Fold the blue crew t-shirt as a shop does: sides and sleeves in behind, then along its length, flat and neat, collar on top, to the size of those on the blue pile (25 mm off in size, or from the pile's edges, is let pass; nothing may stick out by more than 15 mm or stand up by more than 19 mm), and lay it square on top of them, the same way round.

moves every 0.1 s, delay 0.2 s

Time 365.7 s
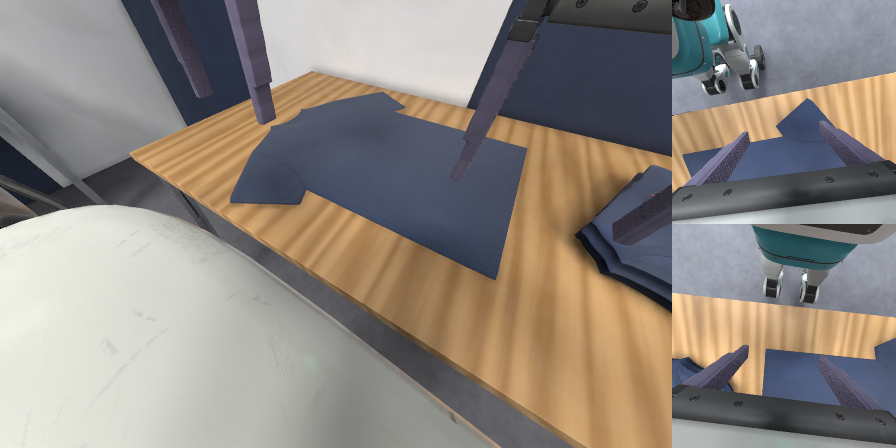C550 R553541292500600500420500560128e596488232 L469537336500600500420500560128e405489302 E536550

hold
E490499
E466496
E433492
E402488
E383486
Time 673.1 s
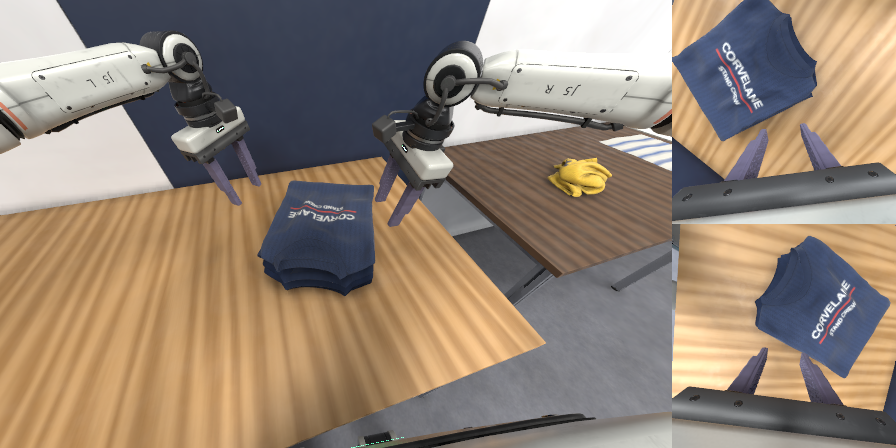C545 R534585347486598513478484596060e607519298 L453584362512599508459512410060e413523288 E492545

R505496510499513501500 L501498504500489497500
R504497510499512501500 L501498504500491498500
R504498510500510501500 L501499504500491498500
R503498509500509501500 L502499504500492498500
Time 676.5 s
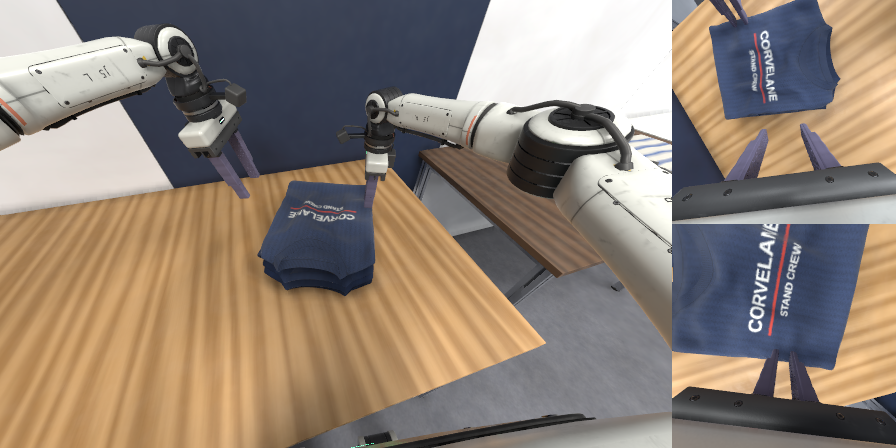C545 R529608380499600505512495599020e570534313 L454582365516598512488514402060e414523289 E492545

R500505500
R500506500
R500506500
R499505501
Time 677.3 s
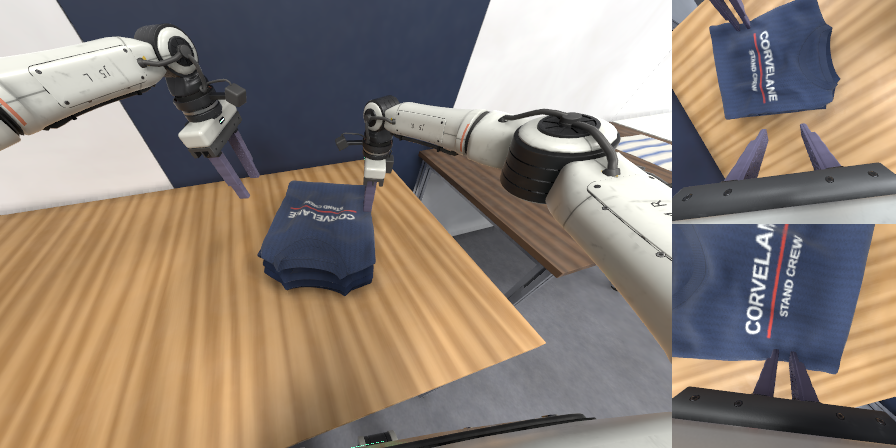C545 R529612380499600505512495599020e569536313 L454582365516598512488514402060e414523289 E492545

R500503500
R500503500
hold
R500502500
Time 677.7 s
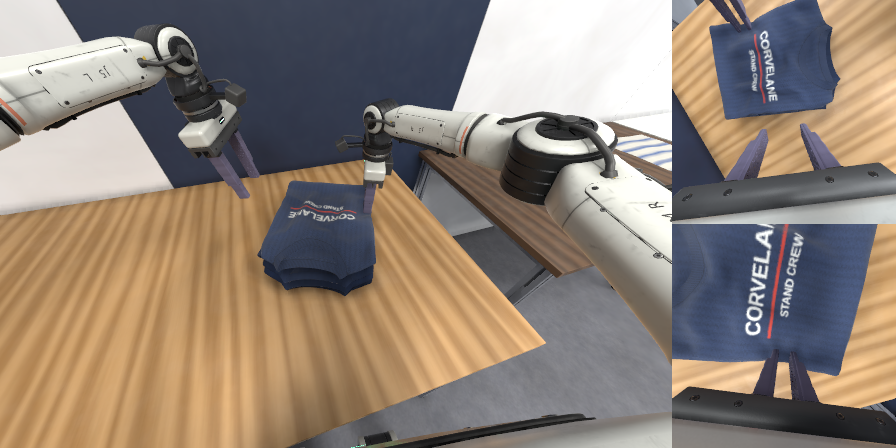C545 R529613380499600505512495599020e569537313 L454582365516598512488514402060e414523289 E492545

R500502500
hold
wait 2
R500495500500500499540
R500488500
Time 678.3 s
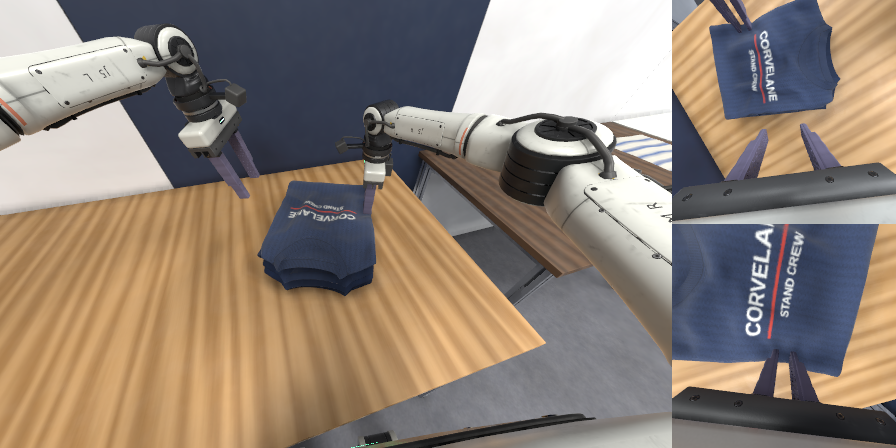C545 R529614380499600505512495599020e569537313 L454582365516598512488514402060e414523289 E492545

R500482500
R500478500
R500475499500500501500
R501474498501500502500e509482498
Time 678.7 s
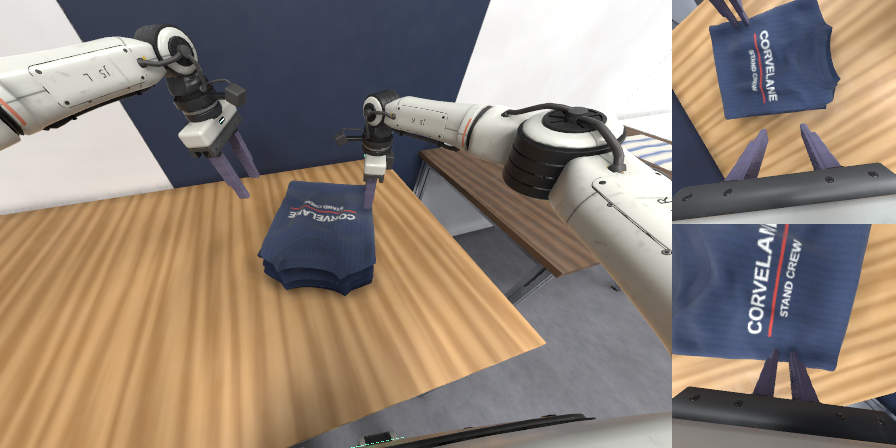C545 R529607380500600505512495599038e569533313 L454582365516598512488514402060e414523289 E492545

R503475494502500502500
R505475489503500503500
R506476482503500503500
R508477477502500503500
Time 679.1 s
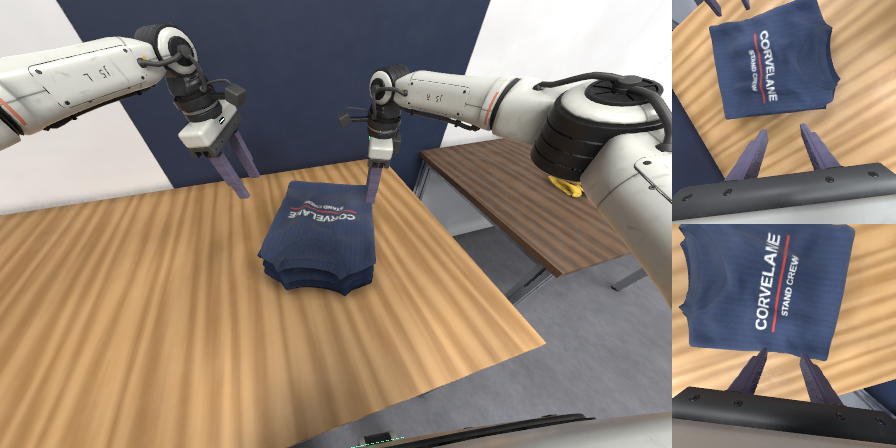C545 R530595377496600509512492599060e578525311 L454582365516598512488514402060e414523289 E492545

R510480473502500504500
R511483471502499503500
R510486471502499503500
R509489473
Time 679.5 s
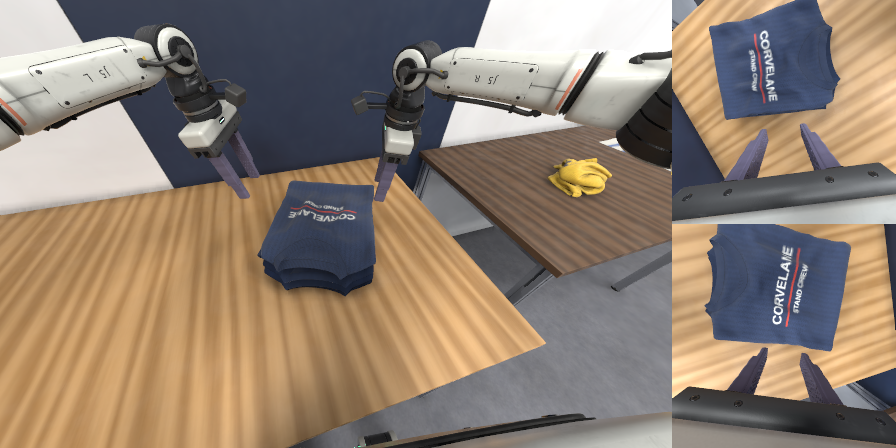C545 R534586366492599513512488598060e594519305 L454582365516598512488514402060e414523289 E492545

R508493478500500502500
R506496483
R503498491500500501500
R501499497500500500500
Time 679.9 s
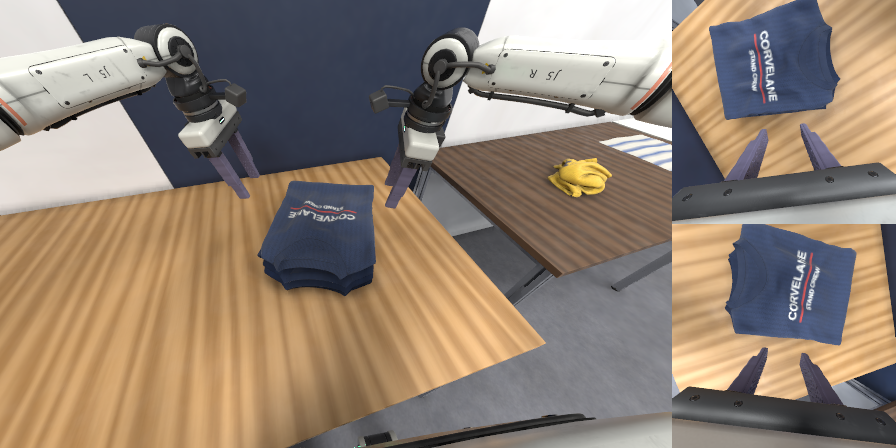C545 R538583356488598515512486598060e605518299 L454582365516598512488514402060e414523289 E492545

hold
hold
R503498498 L495497499
R507495496 L490495497
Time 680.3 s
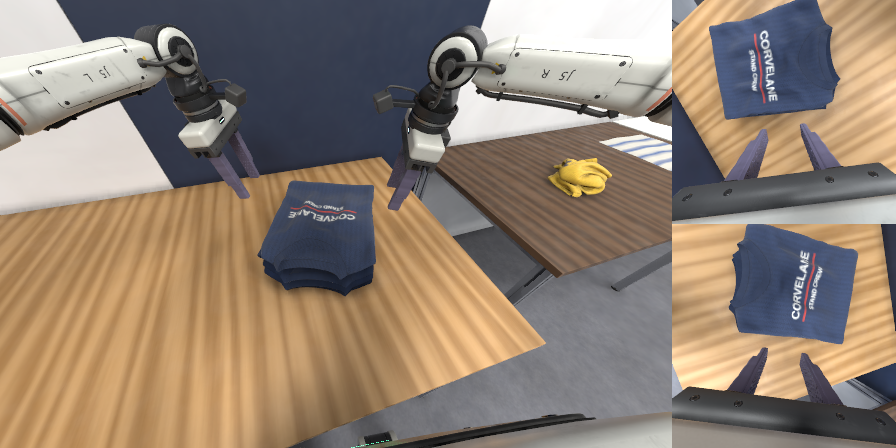C545 R538582355488598516512486598060e605518299 L454582365516598512488514402060e414523289 E492545

R511492493 L486492495
R514490491 L482490494
R516488490 L479488494
R517488489 L478487494e488492490
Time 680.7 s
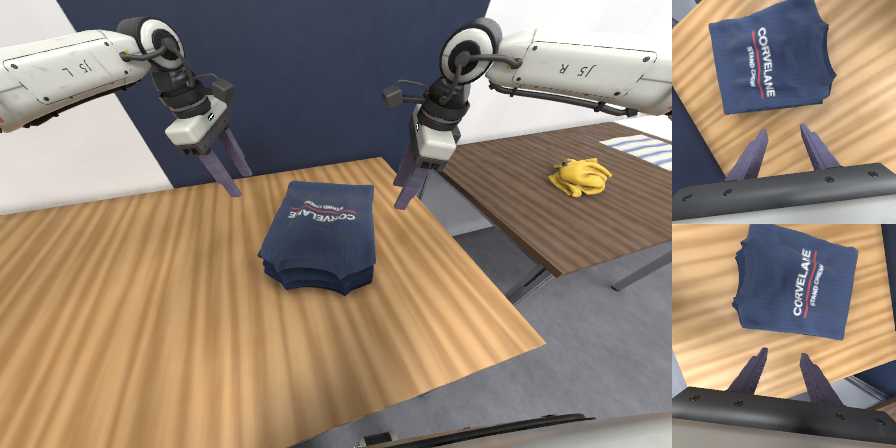C545 R543579352488598516512486598060e610517295 L448579364516598512488514402060e409522286 E492545

R516489489 L479488493
R515489490 L481490494
R512491493 L485492496
R508494495 L489494497
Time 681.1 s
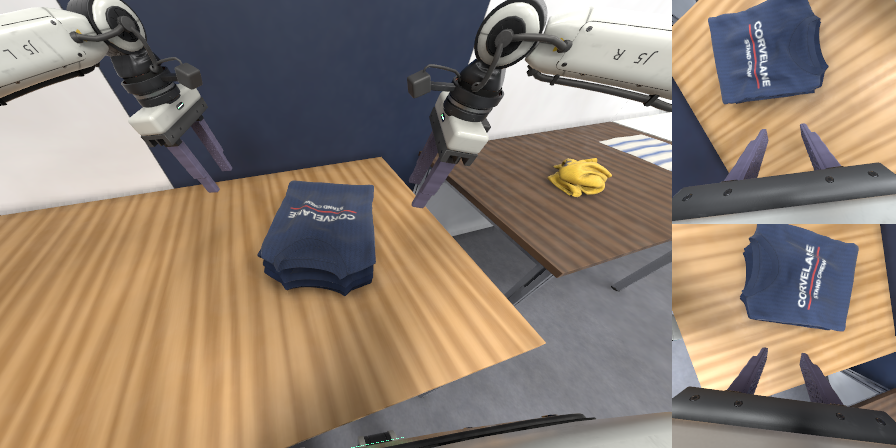C545 R550574347488598516513486598060e616517290 L438574361516598512488514402060e404519282 E492545

R504497497 L494497498
hold
hold
hold
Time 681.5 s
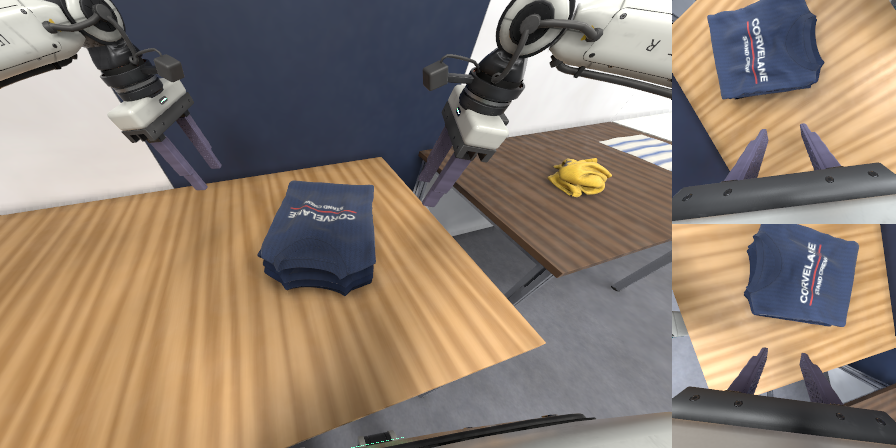C545 R552572346488598516512486598060e618517289 L435572360516598512488514402060e403518281 E492545

hold
hold
hold
hold
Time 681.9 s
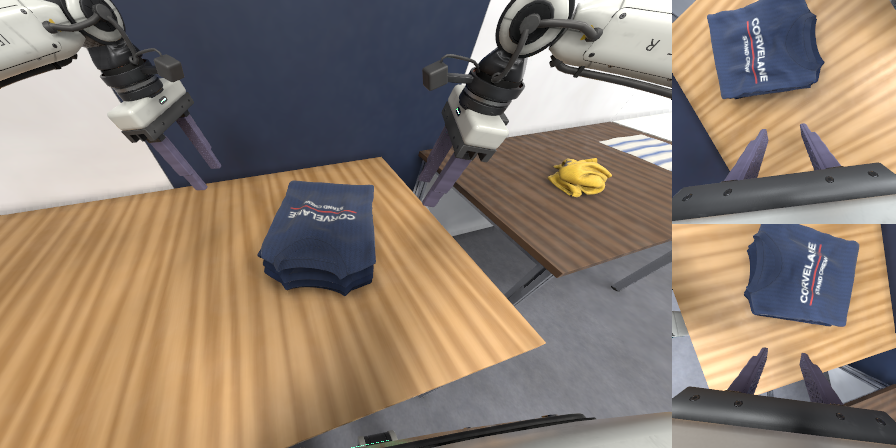C545 R552572346488598515512486598060e617516289 L435572360516598512488514402060e403518281 E492545

hold
hold
hold
hold
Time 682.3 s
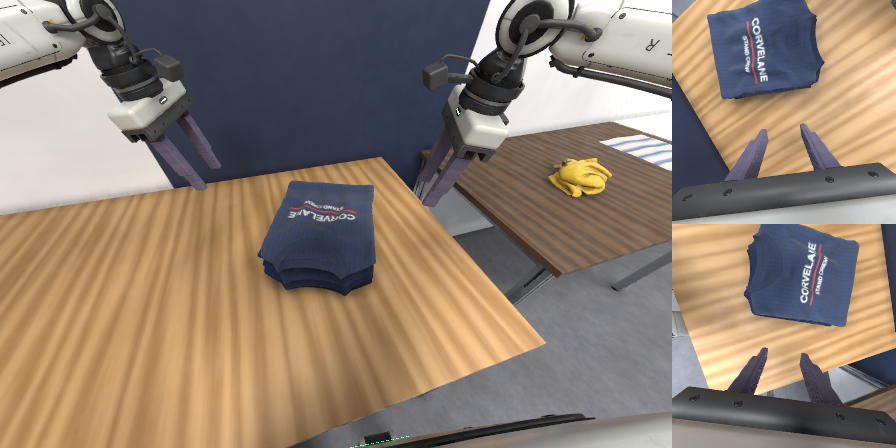C545 R552572346488598515512486598060e617516289 L435572360516598512488514402060e403518281 E492545

done
